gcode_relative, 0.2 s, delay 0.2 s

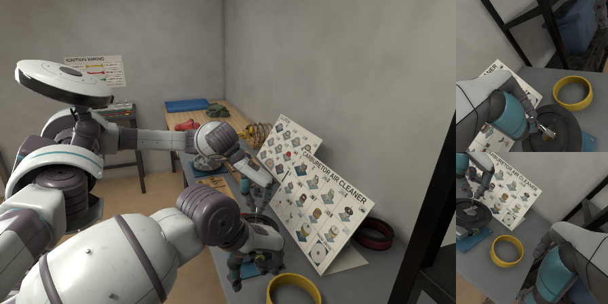R 479 -540 270, -1 0 -100, 100 9 -1, 49, tips 22 10 153, 21 105 155, 8 54 93. L 612 -267 225, 2 -6 -100, -78 63 -5, 0, tips 22 -46 152, 25 -67 154, 9 -55 79. Base. Camera 276 -925 774, 31 85 -43, 94 -34 -1

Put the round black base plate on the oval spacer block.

T1 G91 G1 X0.0 Y0.0 Z0.0 A0.0 B0.0 C0.0 S49.0
T2 G91 G1 X0.7 Y0.1 Z-6.2 A-0.2 B0.4 C-0.5 S0.2
